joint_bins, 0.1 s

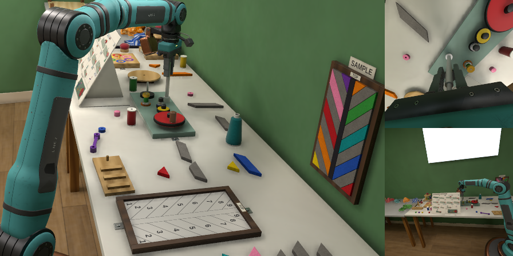R joints -25 14 82 0 83 -96, 737 314 141, 0 0 -100, -86 -51 0, 23. Base. Camera -262 -1081 690, 58 71 -41, 80 -60 8

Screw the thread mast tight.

128 128 128 127 128 87 54 128 128 128
